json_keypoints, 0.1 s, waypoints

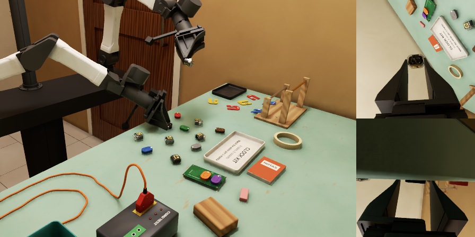R 498 235 14, 73 51 -45, -58 82 0, 53. L 544 259 268, 79 -38 -48, -29 47 -84, 30. Camera 1176 -514 546, -57 69 -45, 75 66 6
{"right": {"points": [411.1, 172.8, 68.7, 519.5, 204.7, 14.4, 477.3, 264.3, 14.2]}, "left": {"points": [449.6, 304.7, 326.5, 537.0, 270.7, 247.6, 551.4, 247.5, 289.1]}}

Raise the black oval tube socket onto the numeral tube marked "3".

{"right": {"points": [411.9, 172.8, 69.2, 512.1, 216.0, 14.4, 486.0, 252.7, 14.3]}, "left": {"points": [449.8, 304.0, 326.9, 538.3, 268.5, 251.4, 549.9, 249.6, 284.5]}}
